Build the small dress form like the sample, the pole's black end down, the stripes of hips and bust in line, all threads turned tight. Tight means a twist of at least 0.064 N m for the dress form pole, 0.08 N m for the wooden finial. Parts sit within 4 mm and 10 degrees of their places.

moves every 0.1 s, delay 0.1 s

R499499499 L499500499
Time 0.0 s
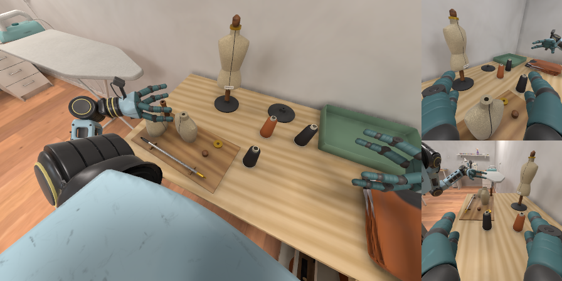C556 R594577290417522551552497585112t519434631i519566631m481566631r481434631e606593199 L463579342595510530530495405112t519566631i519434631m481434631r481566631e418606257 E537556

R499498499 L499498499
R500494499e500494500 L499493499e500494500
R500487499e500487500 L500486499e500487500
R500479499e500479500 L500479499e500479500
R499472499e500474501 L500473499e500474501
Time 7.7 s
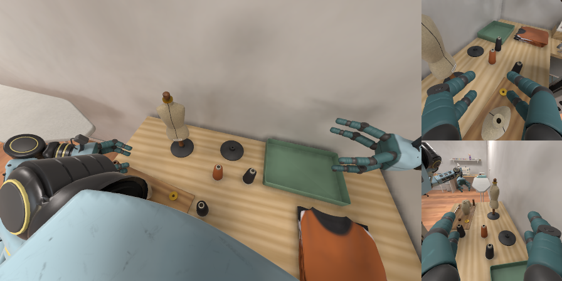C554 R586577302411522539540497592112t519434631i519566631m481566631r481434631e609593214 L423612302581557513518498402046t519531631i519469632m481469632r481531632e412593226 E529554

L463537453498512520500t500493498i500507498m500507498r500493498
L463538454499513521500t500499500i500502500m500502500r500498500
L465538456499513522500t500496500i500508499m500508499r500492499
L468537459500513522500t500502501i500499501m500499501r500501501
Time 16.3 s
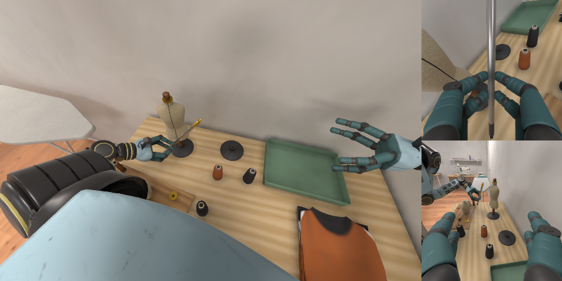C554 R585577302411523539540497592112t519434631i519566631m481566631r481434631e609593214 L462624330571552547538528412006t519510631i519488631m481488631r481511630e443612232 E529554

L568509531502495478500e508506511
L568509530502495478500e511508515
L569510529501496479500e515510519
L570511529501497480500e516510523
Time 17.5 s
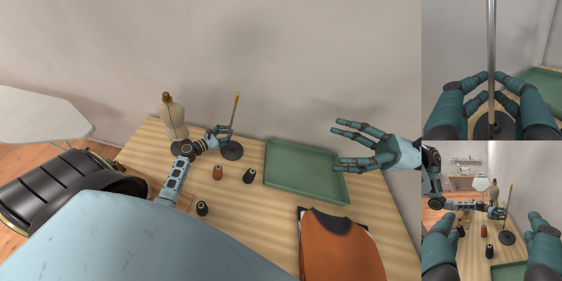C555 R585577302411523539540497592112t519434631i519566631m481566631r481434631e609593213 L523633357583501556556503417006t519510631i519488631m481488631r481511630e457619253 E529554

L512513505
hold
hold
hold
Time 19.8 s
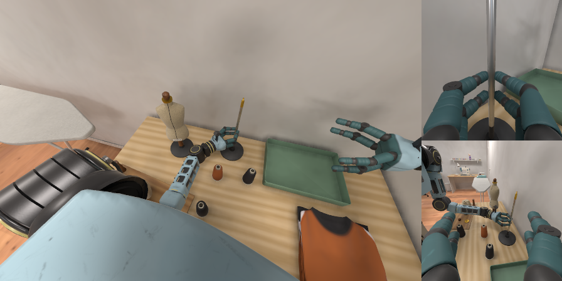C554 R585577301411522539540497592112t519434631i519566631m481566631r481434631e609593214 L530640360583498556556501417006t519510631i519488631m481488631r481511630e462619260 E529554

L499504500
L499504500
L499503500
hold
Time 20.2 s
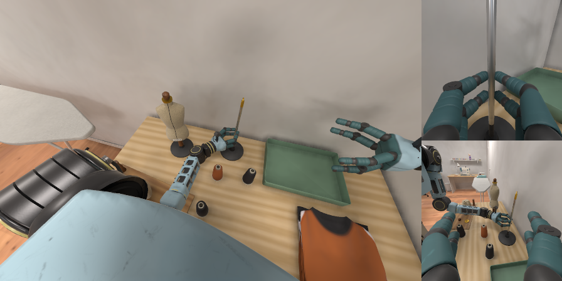C554 R585577302411522539540497592112t519434631i519566631m481566631r481434631e609593214 L530642360583500556556501417006t519511631i519488631m481488631r481511630e463619260 E529554

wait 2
Lt500491496i500515493m500514494r500487495
Lt500497499i500505498m500505498r500496498
Lt500501500i500499500m500499500r500501500
Lt500503500i500497500m500497500r500503500
Lt500505500i500495500m500495500r500505500
L499500500t500517500i500483500m500483500r500517500
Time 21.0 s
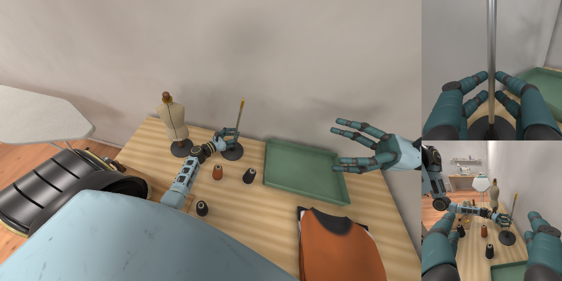C554 R585577302411522539540497592112t519434631i519566631m481566631r481434631e609593214 L530642360583500556556501417011t519513631i519486631m481486631r481514631e463619260 E529554

Lt500515500i500486500m500486500r500514500
Lt500510500i500491500
Lm500497500
Lr500501500
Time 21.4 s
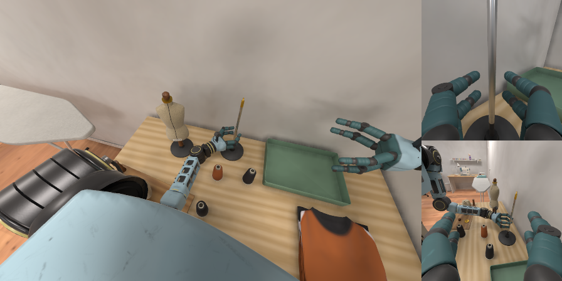C555 R585577301411522539540497592112t519434631i519566631m481566631r481434631e609593213 L530642360583500556556501417040t519528631i519472631m481472631r481528631e463619260 E529554

L492499495t500494500i500505500m500505500r500495500
L481499488r500495500
L470491482499501502500m500505500r500495500
L464477479497503506500t500495499i500507499m500507499r500494499
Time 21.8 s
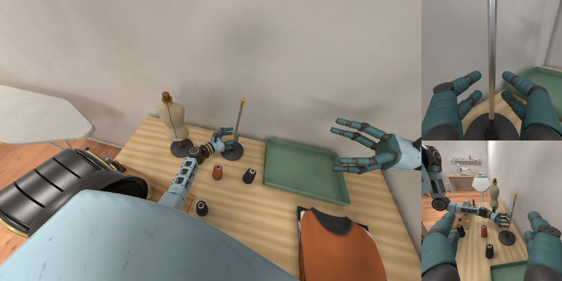C555 R585577301411522539540497592112t519434631i519566631m481566631r481434631e609593213 L526642358583501556556501417030t519523631i519477631m481476631r481524631e460619256 E529554

L467458482494505510500t500499500i500501500m500501500r500499500
L477441489492506513500e456500497
L488429495491507516500e469501513
L495424499489506519500m500499500e486502529
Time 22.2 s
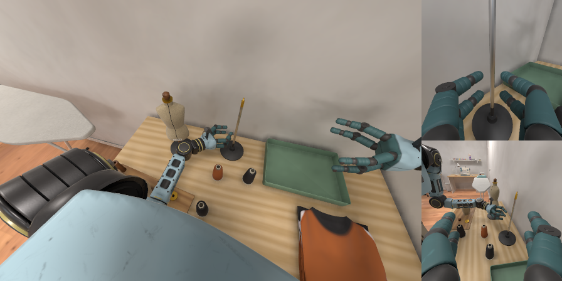C554 R585577302411522539540497592112t519434631i519566631m481566631r481434631e609593214 L518626353585516550550501414027t519522631i519478631m481478631r481522631e447619253 E529554

L498423500487504522500e500502546
L499425501486501525500
L499429501485499528500
L501436503484497529500
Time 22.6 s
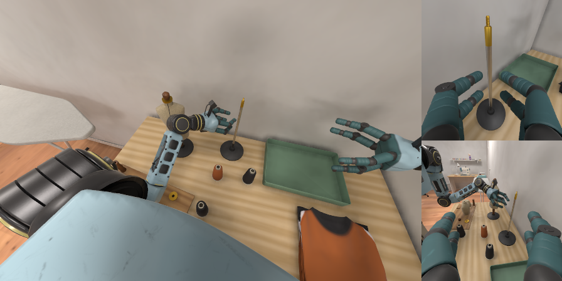C554 R585577302411522539540497592112t519434631i519566631m481566631r481434631e609593214 L519603353579544542546501411028t519522631i519478631m481478631r481522631e448619271 E529554

L503444503483497530500
L506452504483497530500e531455598
L508459504483497530500e524442591
L510465504483497531500e508428587
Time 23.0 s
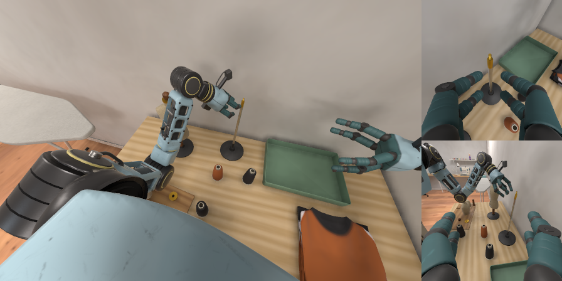C555 R585577301411522539540497592112t519434631i519566631m481566631r481434631e609593213 L521587354559574533548500412028t519522631i519478631m481478631r481522631e456607301 E529554

L510470505483496530500e493413581
L510476507483496530500e489404570
L509482509482495529500e496403553
L510487510481495529500e509404536
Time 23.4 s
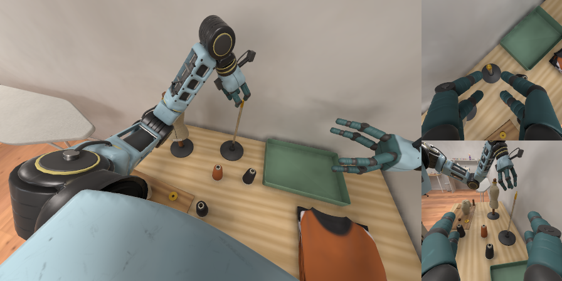C555 R585577301411522539540497592112t519434631i519566631m481566631r481434631e609593213 L525580355529594518551501414028t519522631i519478631m481478631r481522631e455579325 E529554

L510490510483495526500e521415521
L509492508485496521500e523432509
L506494506490497514500e521455502
Le514475500
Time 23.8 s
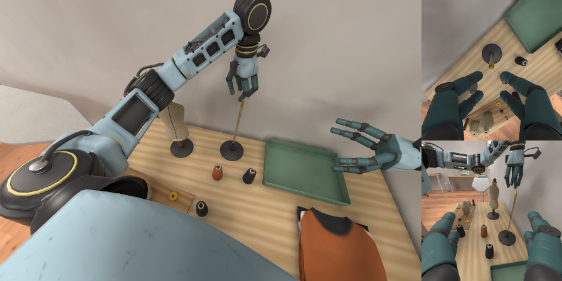C555 R585577301411522539540497592112t519434631i519566631m481566631r481434631e608593213 L527578357504600503555500416028t519522631i519478631m481478631r481522631e460559330 E529554

L500498501498499503500
hold
hold
hold
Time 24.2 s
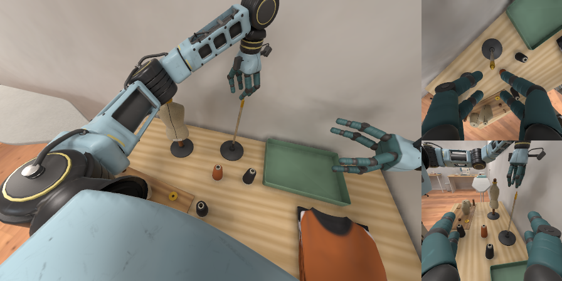C555 R585577301411522539540497592112t519434631i519566631m481566631r481434631e609593213 L527577358500600500556500417028t519522631i519478631m481478631r481522631e463553330 E529554

L499511499e496500501
L499521498500501499500e492502502
L499529498e490503502
L499531499e489505501
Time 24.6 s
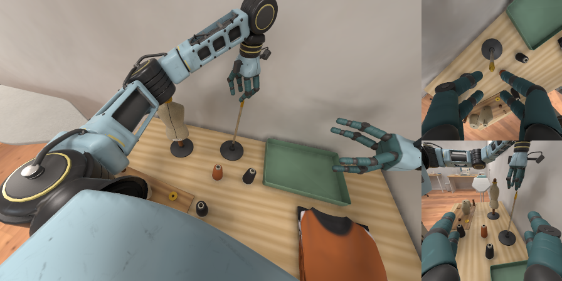C555 R585577301411522539540497592112t519434631i519566631m481566631r481434631e609593213 L527581358500600500556500417028t519522631i519478631m481478631r481522631e462553330 E529554

L499528499e494505501
L499524499
L499515499
hold
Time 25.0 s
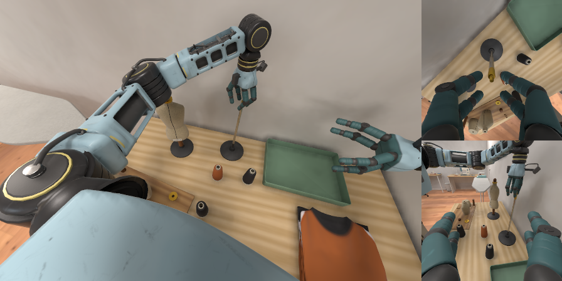C555 R585577301411522539540497592112t519434631i519566631m481566631r481434631e609593213 L528590358500600500555500417028t519522631i519478631m481478631r481522631e458555330 E529554

hold
hold
hold
Lt500494500i500505500m500505500r500496500
hold
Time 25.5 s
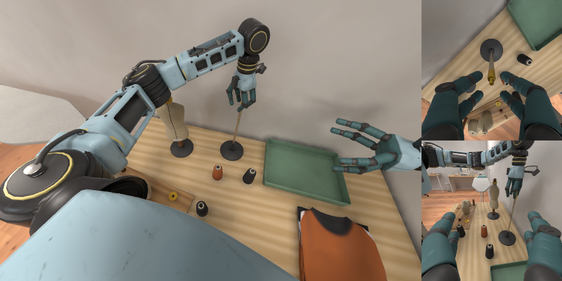C555 R585577301411522539540497592112t519434631i519566631m481566631r481434631e609593213 L528591358500600500555500417027t519522631i519478631m481478631r481522631e458556330 E529554

Lt500494500i500505500m500505500r500495500
Lt500494500i500505500m500505500r500496500
Lt500494500i500505500m500505500r500496500
Lt500494500i500505500m500505500r500496500
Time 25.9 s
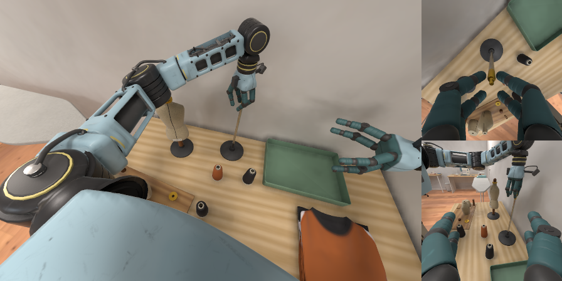C555 R585577301411522539540497592112t519434631i519566631m481566631r481434631e609593213 L528591358500600500555500417011t519513632i519485631m481485631r481516631e458556330 E529554

Lt500498500i500505500m500505500r500496500
Lt500500499i500501500m500505500r500496500
Lm500505500r500496500
Li500500499m500505500r500496500
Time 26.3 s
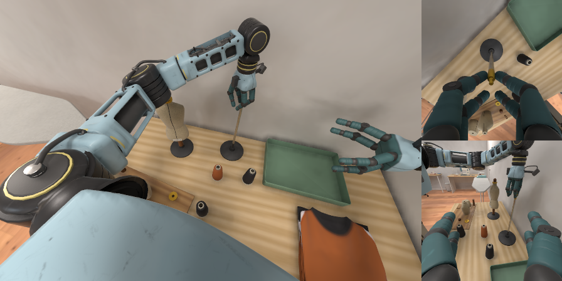C555 R585577301411522539540497592112t519434631i519566631m481566631r481434631e609593213 L528591358500600500555500417010t519512631i519486632m481490631r481512631e458556330 E529554

Lm500505500r500496500
Lt500497499i500506498m500503499r500497499
Lt500491496i500515494m500511494r500489495
Lt500485493i500523489m500518489r500481490
L498499499500502500500t500484493i500524488m500520488r500480489
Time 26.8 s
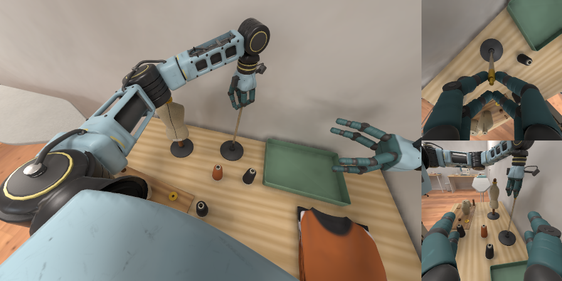C555 R585577301411522539540497592112t519434631i519566631m481566631r481434631e609593213 L528591358500600500555500417007t519511630i519488631m481496630r481507630e458556330 E529554

L498499500500511500500r500481489
L497499502500523500500t500485493
L496499505500540500500
L496499508500555500500
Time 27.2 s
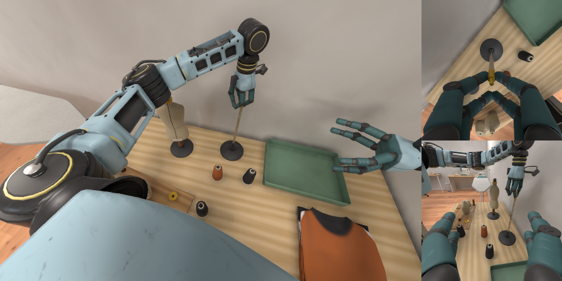C555 R585577301411522539540497592112t519434631i519566631m481566631r481434631e609593213 L527591358500600500543500410006t519511630i519488631m481496629r481507629e458556330 E529554

L498499510500565500500
L500499510500570500500e505492499
L502499510500571500500
L504499510500572499500
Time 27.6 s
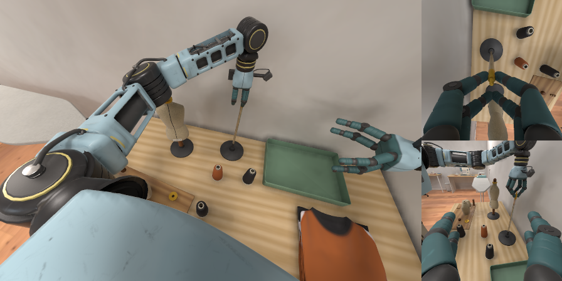C555 R585577301411522539540497592112t519434631i519566631m481566631r481434631e609593213 L527591362500600499475499403006t519511630i519488631m481496629r481507629e459555330 E529554

L506499509500571499500
L507499507500571499500
L509499505500571500500
L510499503500572500500
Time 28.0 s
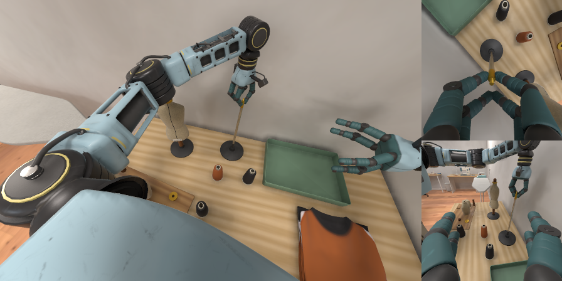C555 R585577301411522539540497592112t519434631i519566631m481566631r481434631e609593213 L529592365500600499414500449006t519511630i519489631m481496629r481507629e462553330 E529554

Re500500503 L511499500501572500500e515493497
L511499498501572500500e513494497
L510499496500571500500e511495496
L509499494500571500500e509496497
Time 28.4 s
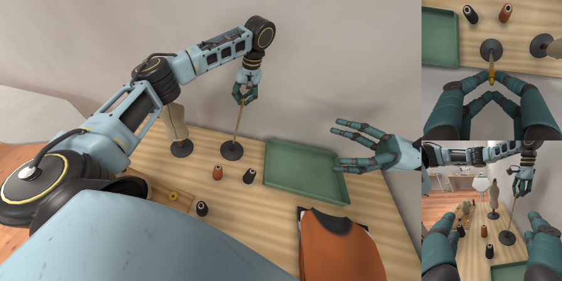C555 R585577301411523539540497592112t519434631i519566631m481566631r481434631e609593213 L533592365499600500406499535006t519511630i519489631m481496629r481507629e467551329 E529554

L508499492500571500500e507497498
L507499490500572500500e504499498
L505499489500572500500e503500499
L503499488500572500500e500499500
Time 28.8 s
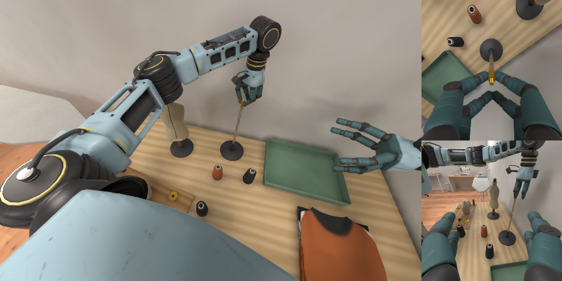C555 R585577301411522539540497592112t519434631i519566631m481566631r481434631e609593213 L536591363499600500458499591006t519511630i519489631m481496629r481507629e468550329 E529554

L500499487500571500500e497500501
L498499487500571500500e493500501
L496499487500571500500e493500502
L494499489500570500500e491501502
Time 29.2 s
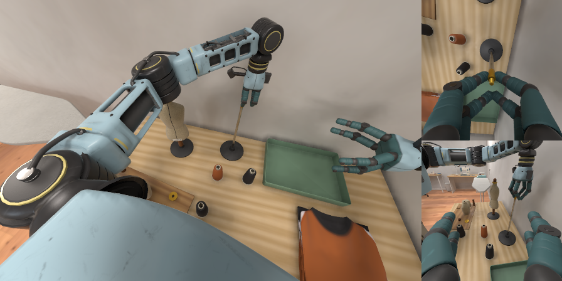C555 R585577301411522539540497592112t519434631i519566631m481566631r481434631e609593213 L536591359500600501525499597006t519511630i519489631m481496629r481507629e467550329 E529554

L493499491500561500500e493500502
L494499493500548500500e493501501
L495499495500530500500e498500501
L497499497500516500500e499499500
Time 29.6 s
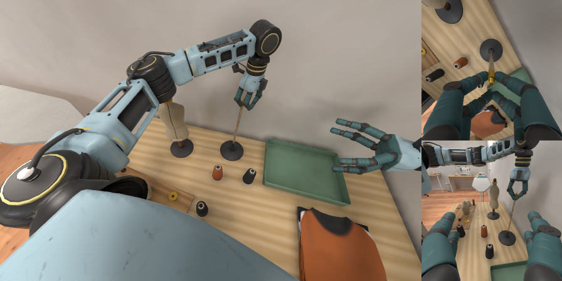C555 R585577301411522539540497592112t519434631i519566631m481566631r481434631e609593213 L534592357500600501581499559006t519511630i519489631m481496629r481507629e463550330 E529554

hold
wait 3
Lt500492497i500512495m500510495r500490495
L499499499500498500500t501500500i500500499m500499500r500499500
L501499500500488500500t500502500i500498500m500498500r500502500
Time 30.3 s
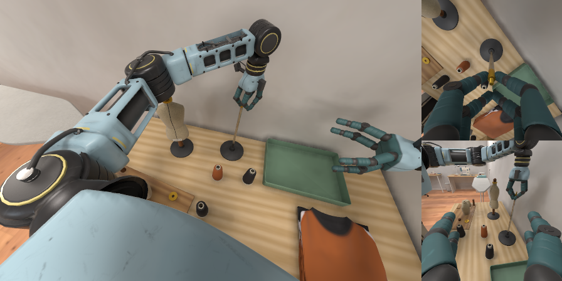C555 R585577301411522539540497592112t519434631i519566631m481566631r481434631e609593213 L534591357500600501584499555007t519511631i519488631m481496630r481507630e463550330 E529554

L502499501500475500500t500504500i500496500m500496500r500504500
L504500504500458500500t499506500i500494500m500491500r500508500
L504500506500443500500t500506500m500490501r500508501
L504500509500433500500t500503500i500498500
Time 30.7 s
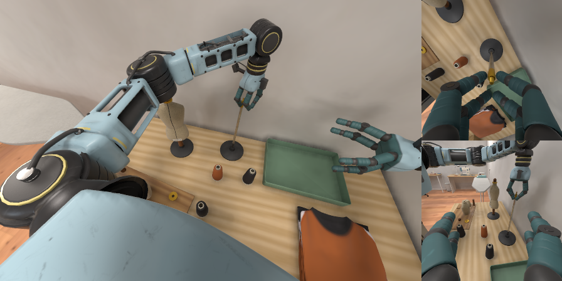C555 R585577301411522539540497592112t519434631i519566631m481566631r481434631e609593213 L535591357500600501570500571015t519515631i519484631m481491630r481511630e464550330 E529554

L502500510500429500500m500495501r500504501
L500500511500427500500e510498498
L497500510500427500500e508498498
L495499510500427500500e505499499
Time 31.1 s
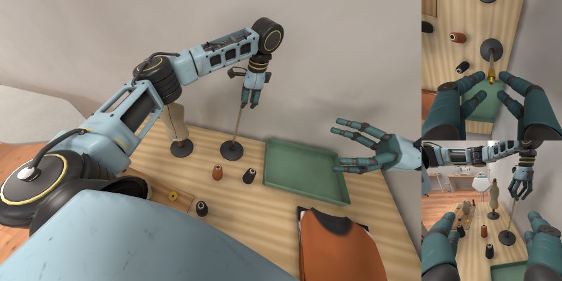C555 R585577301411522539540497592112t519434631i519566631m481566631r481434631e608593213 L536592361500600500502500600020t519518631i519482631m481483631r481517631e467551329 E529554

L493499509501427500500m500499500e502500499
L491499508501427500500e498501500
L489500507500426500500e496501501
L488500505500426500500
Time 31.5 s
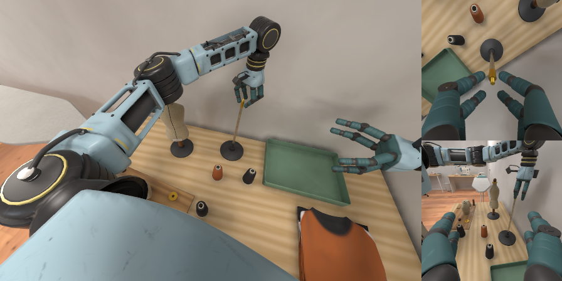C555 R585577301411522539540497592112t519434631i519566631m481566631r481434631e608593213 L535592364499600500430499571020t519518631i519482631m481482631r481518631e468550329 E529554

L487499503500427500500
L487499500500427500500
L487499498500427500500
L488500495500427500500e488504502
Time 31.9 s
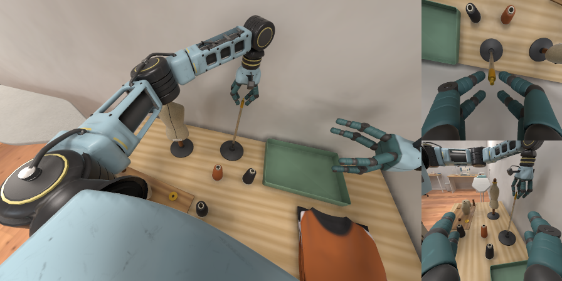C555 R585577301411522539540497592112t519434631i519566631m481566631r481434631e608593213 L531592365499600499401499488020t519518631i519482631m481482631r481518631e464552330 E529554

L488500493500426500500e487504502
L490500491500426500500e489503502
L491499490500426500500
L494499488500427500500
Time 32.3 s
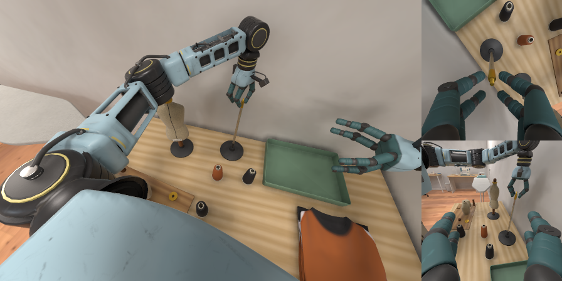C555 R585577301411522539540497592112t519434631i519566631m481566631r481434631e609593213 L528592363500600499440500420020t519518631i519482631m481482631r481518631e460553330 E529554

L496499488500427500500
L499499487500427500500
L501500488500426500500e498505499
L503500488500426500500e503502500
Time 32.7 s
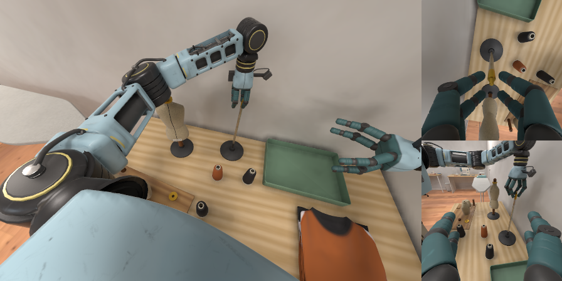C555 R585577301411522539540497592112t519434631i519566631m481566631r481434631e609593213 L527592360500600500516500401020t519518631i519482631m481482631r481518631e458555330 E529554

L505500489500426500500
L507500490500427500500
L508499492500429500500
L508499495500438500500
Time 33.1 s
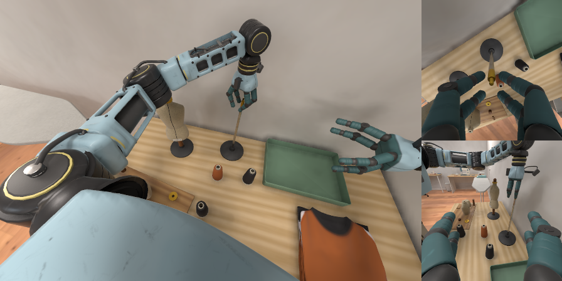C555 R585577301411522539540497592112t519434631i519566631m481566631r481434631e609593213 L529591357500600500583500444020t519518631i519482631m481482631r481518631e460556330 E529554

L506499497500450500500
L504499498500468500500
hold
L499500499
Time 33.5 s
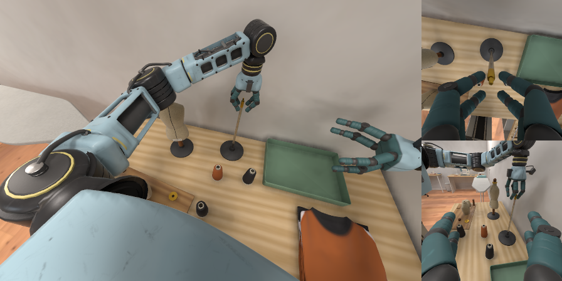C555 R585577301411522539540497592112t519434631i519566631m481566631r481434631e608593213 L531591356500600500600500493020t519518631i519482631m481482631r481518631e462557330 E529554

hold
hold
hold
Lt500496500i500505500m500505500r500495500
hold
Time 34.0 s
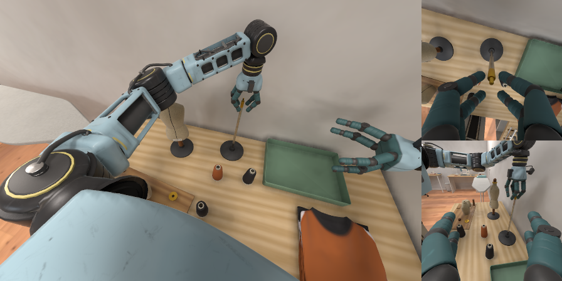C555 R585577301411522539540497592112t519434631i519566631m481566631r481434631e609593213 L531591356500600500600500496020t519518631i519482631m481482631r481517631e462557330 E529554

Lt500496500i500505500m500505500r500495500
Lt500496500i500505500m500505500r500495500
Lt500496500i500505500m500505500r500495500
Lt500496500i500499500m500505500r500495500
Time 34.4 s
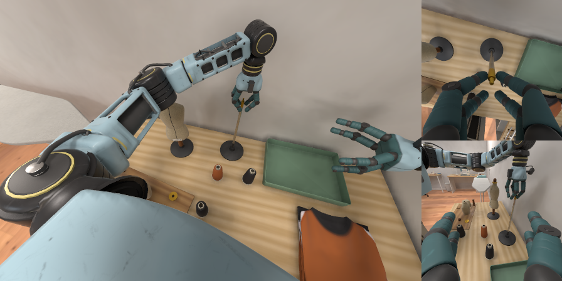C555 R585577301411522539540497592112t519434631i519566631m481566631r481434631e609593213 L531591356500600500600500496010t519513631i519487631m481488631r481511631e462557330 E529554

Lt500501500i500499500m500505500r500495500
Lm500505500r500495500
Lt500496499i500508498m500504498r500496498
Lt500489496i500517493m500512493r500487493
